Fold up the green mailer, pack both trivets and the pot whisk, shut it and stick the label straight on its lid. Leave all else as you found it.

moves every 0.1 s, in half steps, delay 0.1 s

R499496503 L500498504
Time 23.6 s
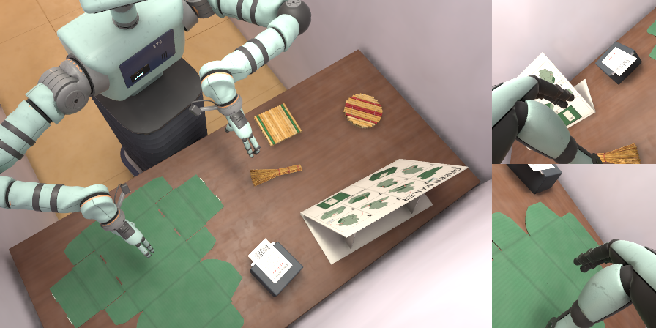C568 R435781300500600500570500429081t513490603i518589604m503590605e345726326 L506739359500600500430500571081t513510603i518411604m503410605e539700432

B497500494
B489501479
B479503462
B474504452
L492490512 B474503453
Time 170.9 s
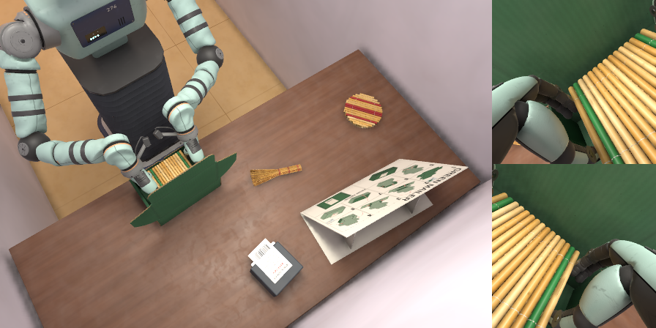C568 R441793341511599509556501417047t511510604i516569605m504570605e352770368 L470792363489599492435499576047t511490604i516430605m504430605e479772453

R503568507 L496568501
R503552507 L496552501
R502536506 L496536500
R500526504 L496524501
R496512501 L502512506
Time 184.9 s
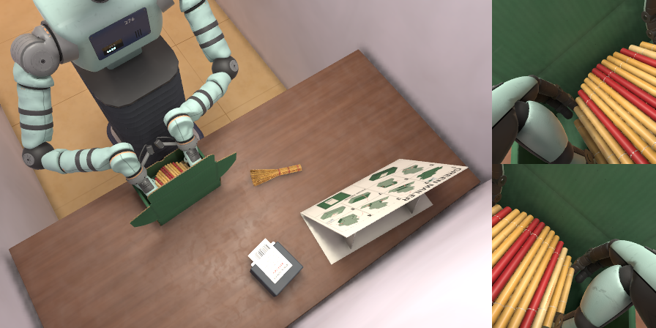C568 R441808341511599509556501417049t507508604i518571605m504569605e351780365 L468808361490599492435499576050t507492604i517429605m504431605e492779448

R492498497 L511498511
R493476498m500501500 L508472510m500499500
R496452501t503500500i500501500 L504446505t502500500i500499500e508486488
R498426501t501499500m500501500 L501418502t501501500e507478478
R500410504 L502400506e501478474
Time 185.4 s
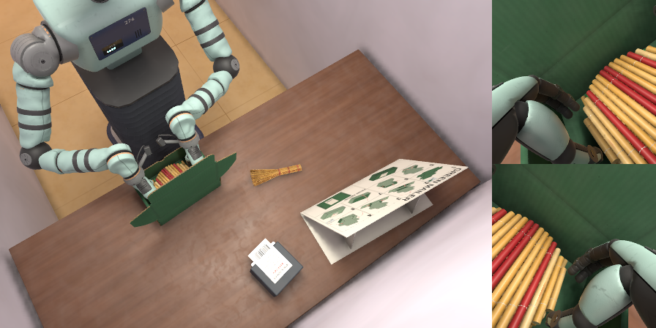C568 R440805340511599509556501417049t512509604i518570605m504570605e349779364 L469804363489599491435499576049t513491605i517430605m503430605e494778449

R497410514 L510414522
R493422531 L525438542
R487444556 L544462569
R483462573500498500500 L559478591
R485476566 L565486602e548516585
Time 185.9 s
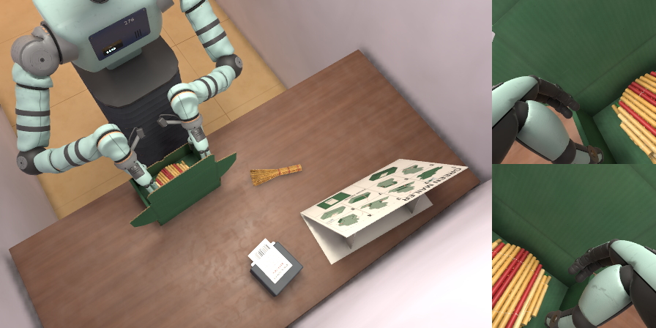C568 R438784347512599508556500417050t513508604i518571605m504570605e352772357 L475785371489599491435500576050t513492605i517429605m503430605e497777450

R488484547 L565486603
R494492524 L561488598
R498496507 L559490591
L544492571
L529494549
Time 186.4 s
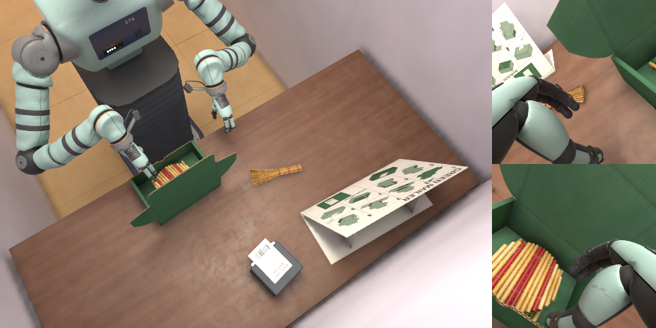C568 R436781357512599508557500418050t513508604i518571605m504570605e352771357 L492781398489599491435500576050t513492605i517429605m503430605e508780475

L514496525
hold
hold
hold
B504498496
